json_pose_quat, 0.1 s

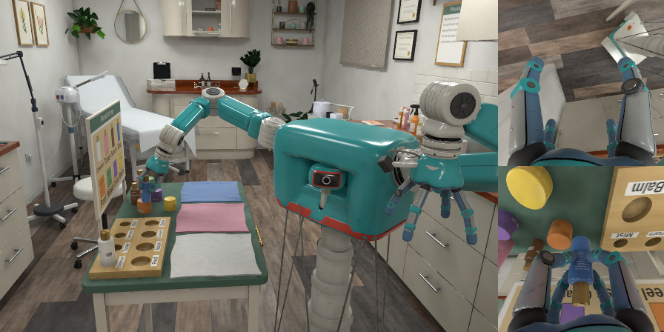R 428 -532 938, 35 -28 -89, 93 16 32, 30, tips 0 -20 122, 19 0 122, 0 24 122, -24 0 122. L 373 443 1136, 0 -1 -100, 0 -100 1, 126, tips 0 73 123, 73 0 123, 0 -73 123, -73 0 123. Base. Camera 1033 704 1426, -64 -72 -29, -75 66 2
{"right": {"position": [0.428, -0.532, 0.938], "rotation": [0.230, 0.646, 0.727, 0.013], "gripper": 0.030, "thumb": [0.000, -0.020, 0.122], "index": [0.019, 0.000, 0.122], "middle": [0.000, 0.024, 0.122], "ring": [-0.024, 0.000, 0.122]}, "left": {"position": [0.373, 0.443, 1.136], "rotation": [0.003, 1.000, 0.000, 0.001], "gripper": 0.126, "thumb": [0.000, 0.073, 0.123], "index": [0.073, 0.000, 0.123], "middle": [0.000, -0.073, 0.123], "ring": [-0.073, 0.000, 0.123]}, "base": [0.000, 0.000, 0.000]}

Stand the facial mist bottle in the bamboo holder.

{"right": {"position": [0.467, -0.508, 0.935], "rotation": [0.232, 0.637, 0.735, 0.020], "gripper": 0.015, "thumb": [0.000, -0.010, 0.118], "index": [0.006, 0.000, 0.115], "middle": [0.002, 0.009, 0.116], "ring": [-0.008, 0.000, 0.116]}, "left": {"rotation": [0.003, 1.000, 0.000, 0.000]}}
